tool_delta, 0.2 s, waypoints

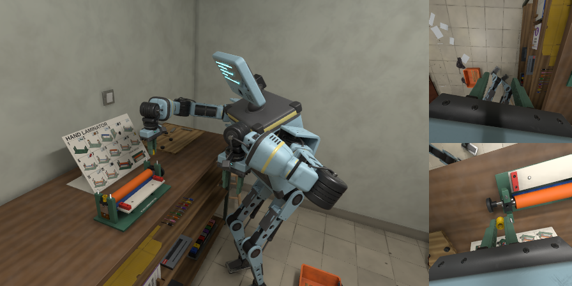R -275 538 1074, 0 100 0, -39 0 -92, 16. L 90 500 737, 0 100 0, -80 0 60, 48. Base. Camera 719, 2 41 91, 100 -5 0

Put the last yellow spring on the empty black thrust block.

R511523502499500500484 L500500499500500500500 B500500500
